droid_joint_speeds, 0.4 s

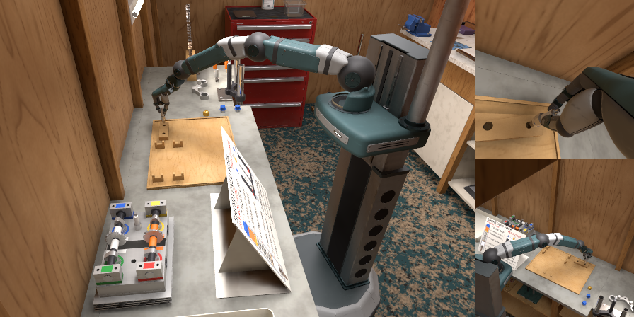R joints 43 78 42 23 0, 640 -520 101, 0 0 -100, 73 -68 0, 0, tips 16 37 124, 16 59 125, 7 44 64. Torso joints 759. Base. Camera 736 914 846, -25 -78 -58, -96 29 2

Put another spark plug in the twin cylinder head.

[0.01, -0.50, 0.45, 0.05, 0.00, 1.00, 0.000, 0.000, 0.000, 0.000, 0.000, 0.000, 0.000, 0.000, 0.000, 0.000, 0.000, 0.000, 0.000]
